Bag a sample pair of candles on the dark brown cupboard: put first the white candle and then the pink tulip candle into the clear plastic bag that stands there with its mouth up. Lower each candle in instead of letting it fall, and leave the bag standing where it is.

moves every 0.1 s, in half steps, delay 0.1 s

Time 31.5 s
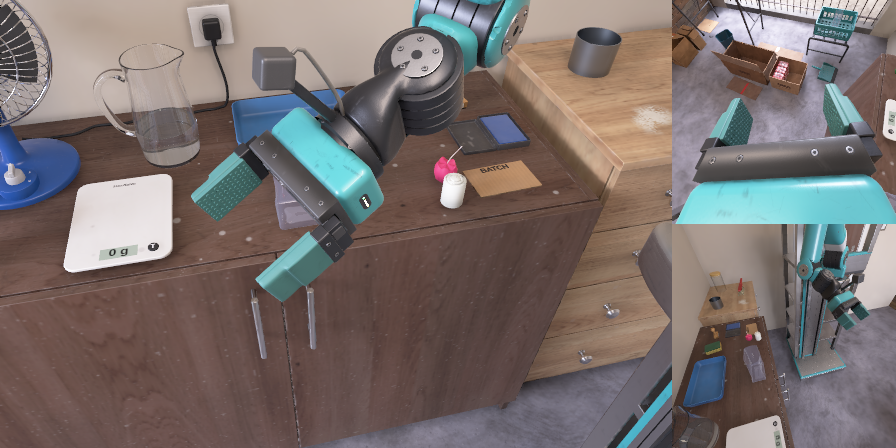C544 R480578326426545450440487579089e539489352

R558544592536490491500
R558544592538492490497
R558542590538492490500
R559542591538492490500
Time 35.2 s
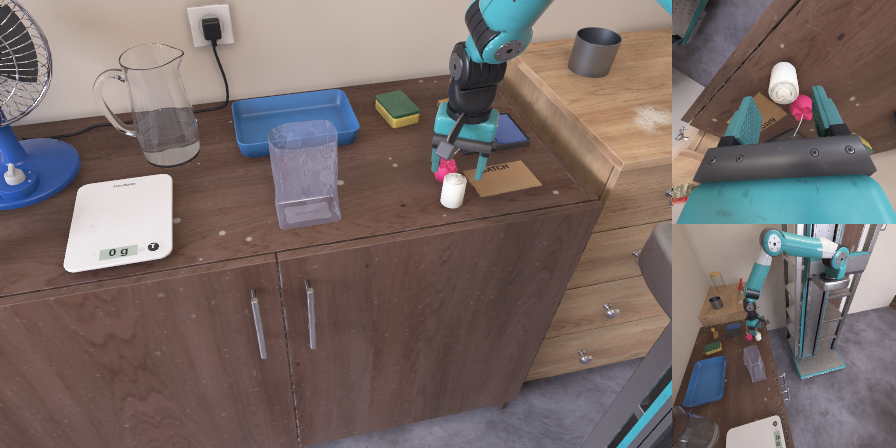C544 R551647435500600500405500531063e563529396

R500528500
R500518500
R500510500
hold
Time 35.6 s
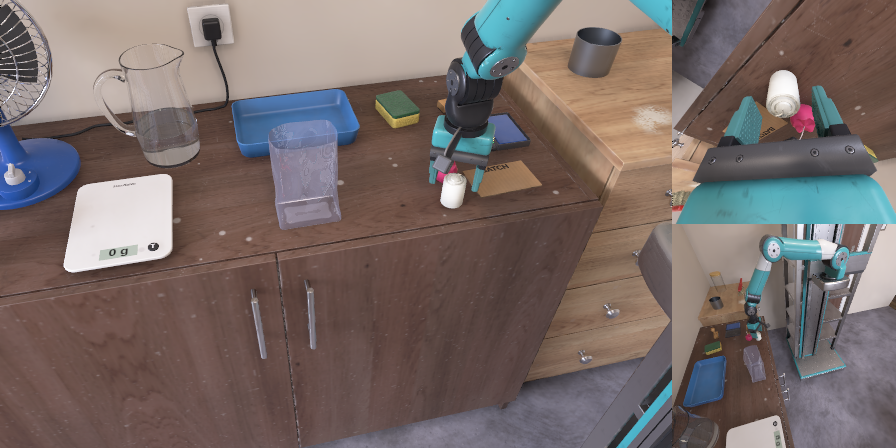C544 R551653435500600500405500531063e562535398

hold
R502500499500500500470
hold
hold
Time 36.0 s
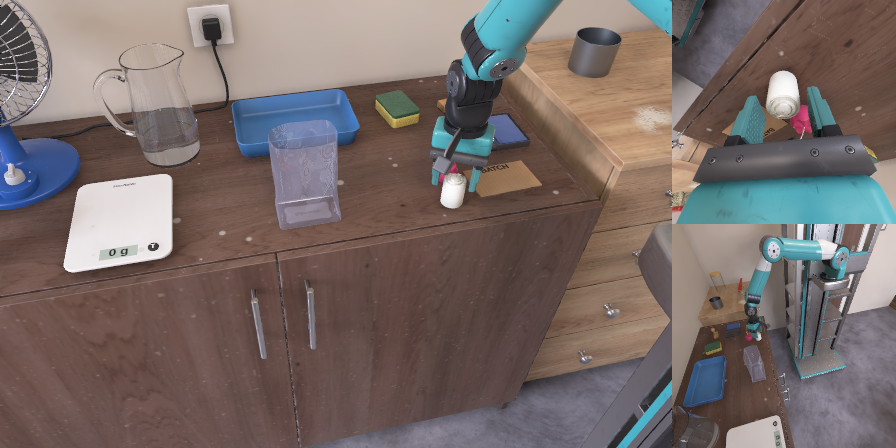C544 R551653435500600500405500531042e562535398

R500498500
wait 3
R500490500
R498476501
R494454499
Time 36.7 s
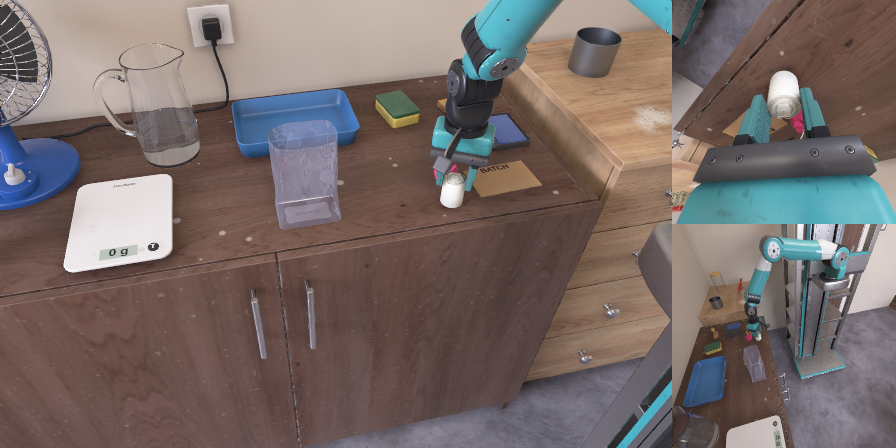C544 R551652435500600500405500531039e562535398

R485436497499498498500
R466418497500490500500
R448412496500484500500
R435414494500480500500
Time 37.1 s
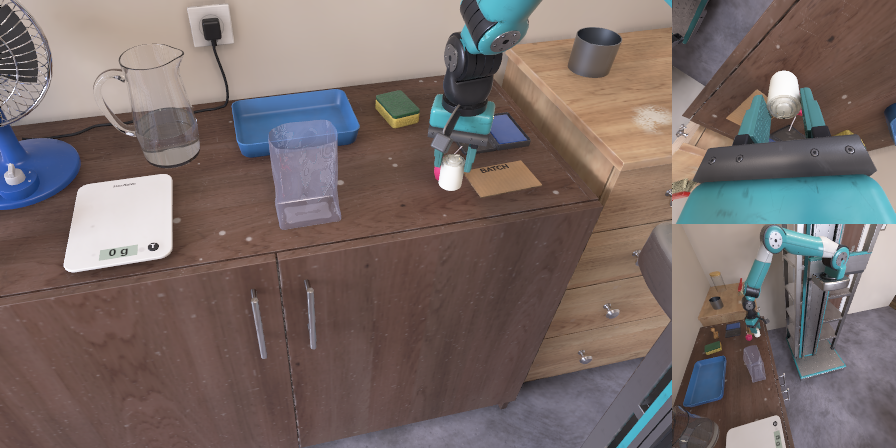C544 R548640435500600500404500528039e561525394

R427418493499480498500
R424420492500480500500
R421424492500480500500
R417432490500478500500
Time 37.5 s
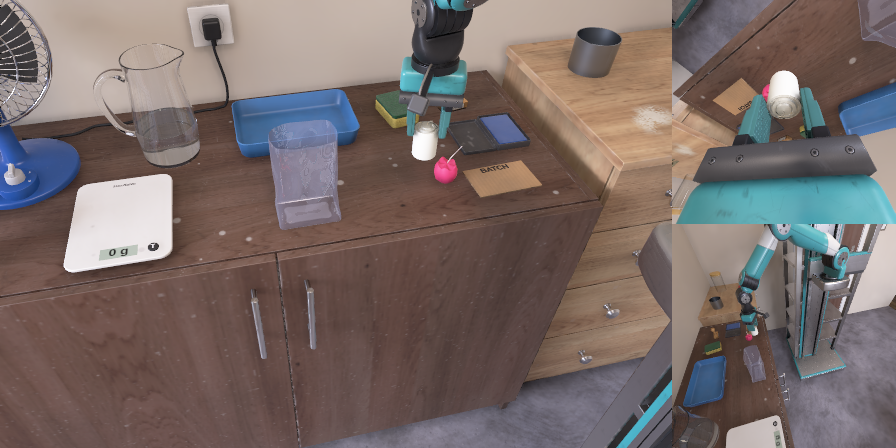C544 R533622434500600500401500514039e554514387

R411442493500478500500
R403452492500478500500
R400464491500478500500
R395478488500478500500
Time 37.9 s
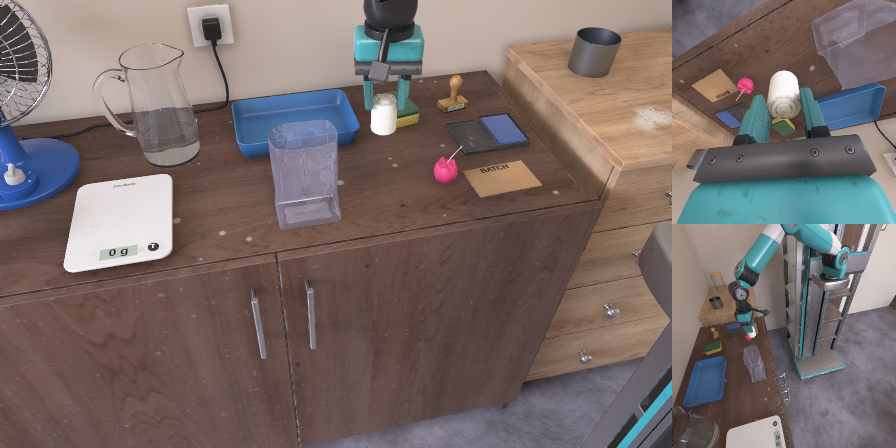C544 R515610432500600500400500499039e546510380

R396488490498480501500
R404498490498482501500
R420502493501484502500
R445502493501488502500
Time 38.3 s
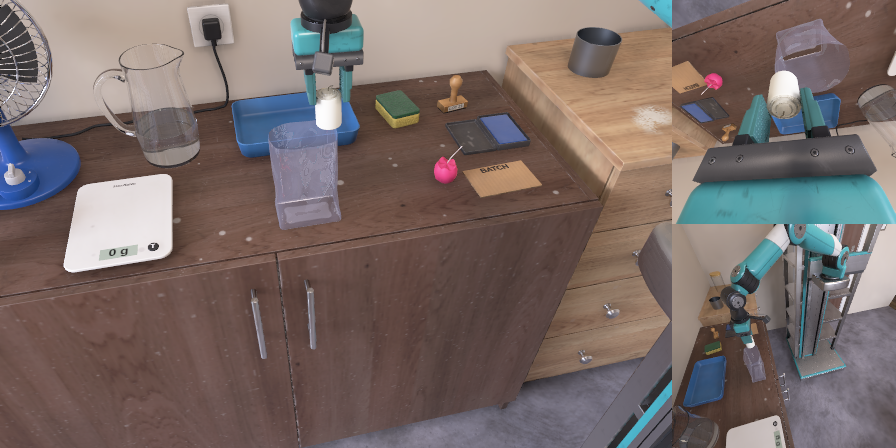C544 R494607430500600499401500484039e536518378

R466502497
R486500499500498500500
hold
hold
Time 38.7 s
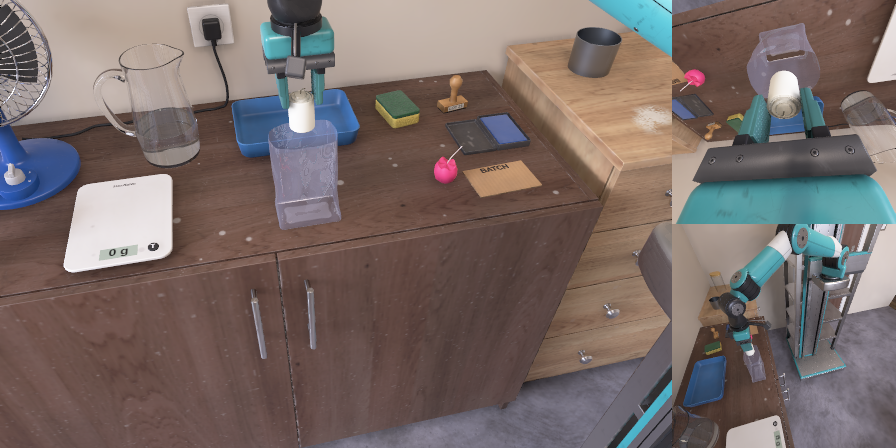C544 R485607429500600500402500478039e532522377

hold
R500506500
R498516501
R497532500
R499544498
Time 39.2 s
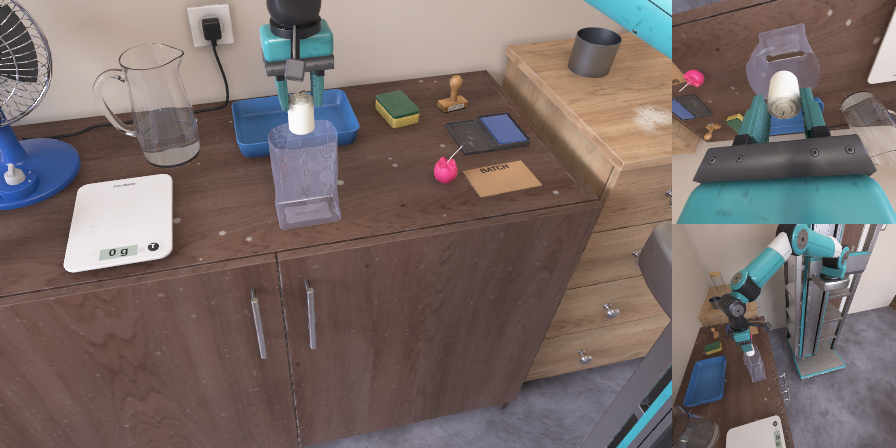C544 R485609429500600500402500478039e531524377

R500560500
R500572500
R500574500
R500574500
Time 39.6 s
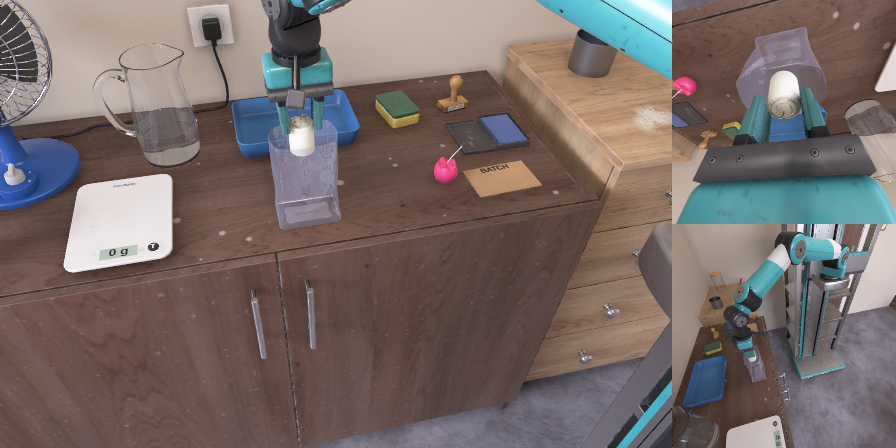C544 R485620429500600500402500478039e530531379

R500568500
R502558499
R502544499
R500534500
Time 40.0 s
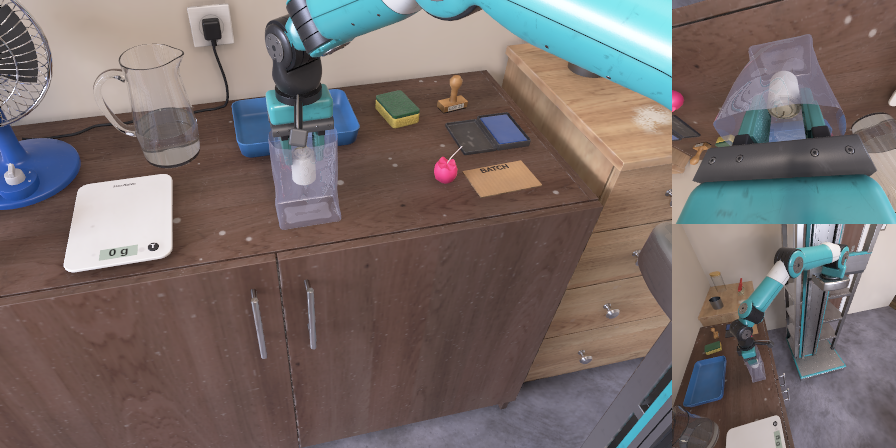C544 R485634429500600500402500478039e529542380

R500526500
R500524500
R500520500
R500518500
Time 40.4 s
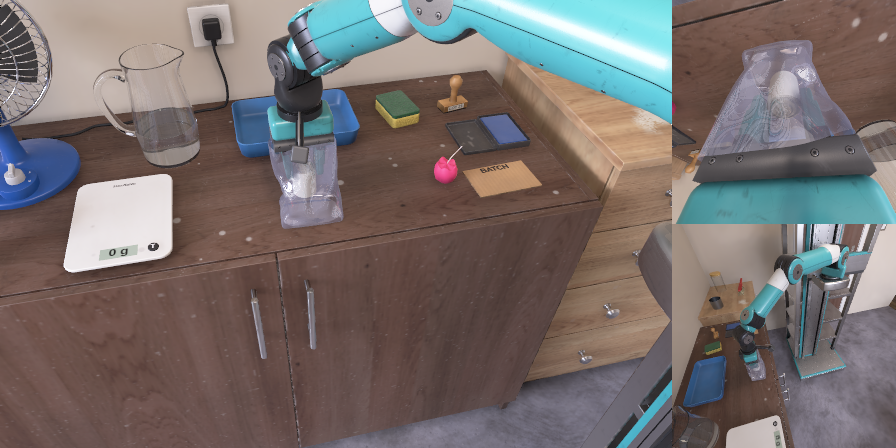C544 R485641429500600500402500478039e528547380

hold
R502504499500500500510
R500500500500500500509
R500500500
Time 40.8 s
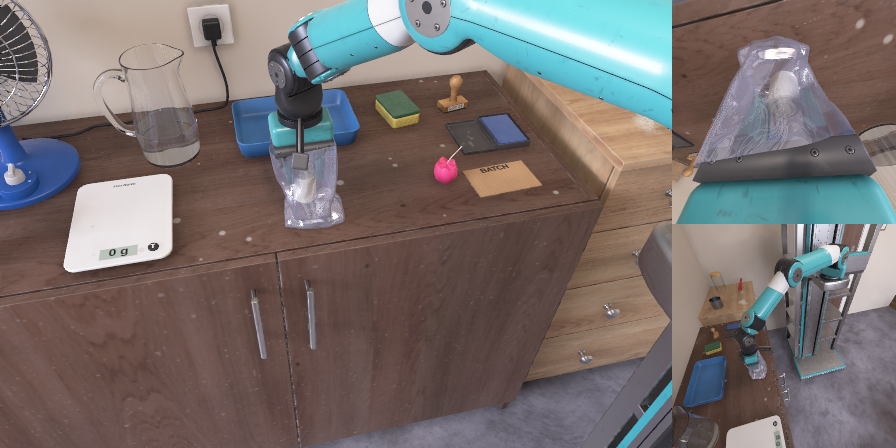C544 R485643429500600500402500478039e528550381

hold
hold
hold
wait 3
R500488500
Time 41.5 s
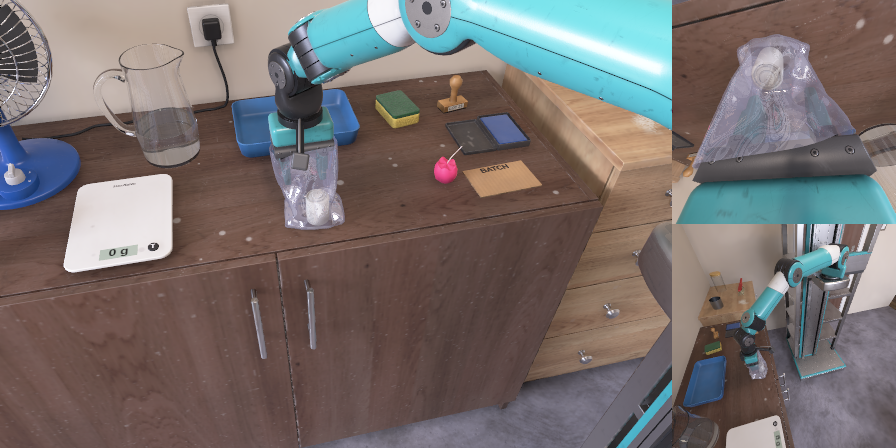C544 R485643429500600500402500478048e528550381

R500474500
R500448500
R500428500
R500410500
